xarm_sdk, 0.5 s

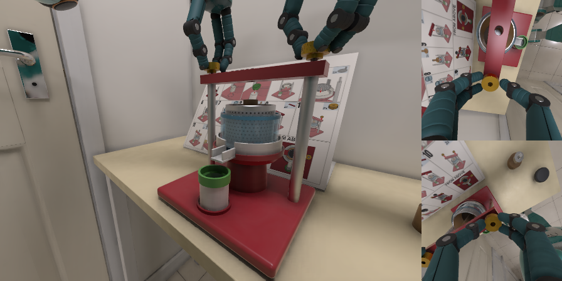R 424 72 239, -2 -2 -100, -59 -80 3, 19, tips 0 -18 144, 12 18 146, -12 18 146. L 443 239 237, 2 1 -100, -100 3 -2, 28, tips 0 22 144, 12 -23 147, -12 -23 146. Base. Head 34 15. Camera 170 53 174, 80 55 -26, 56 -83 0
right.set_servo_cartesian([424.4, 72.4, 238.7, 178.4, 0.0, -36.4])
right.set_gripper_position(130)
right.move_thumb(0.0, -18.3, 144.0)
right.move_index(11.5, 18.0, 145.8)
right.move_middle(-11.5, 18.1, 145.8)
left.set_servo_cartesian([443.3, 238.7, 236.7, -178.9, 0.8, -91.6])
left.set_gripper_position(189)
left.move_thumb(0.0, 22.3, 144.4)
left.move_index(11.5, -22.9, 146.5)
left.move_middle(-11.5, -22.8, 146.3)
base.move(0.0, 0.0, 0.0)
head.move(34.4, 15.0)

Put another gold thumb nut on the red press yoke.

right.set_servo_cartesian([424.4, 70.9, 238.6, 178.5, -0.2, -103.2])
right.set_gripper_position(29)
right.move_thumb(0.0, 4.6, 133.1)
right.move_index(11.5, -0.5, 138.7)
right.move_middle(-11.5, -0.9, 138.5)
left.set_servo_cartesian([444.7, 236.4, 237.2, -178.9, 0.8, -24.1])
left.set_gripper_position(219)
left.move_thumb(0.0, 25.3, 145.4)
left.move_index(11.5, -23.4, 146.5)
left.move_middle(-11.5, -24.0, 146.4)
head.move(34.2, 15.0)
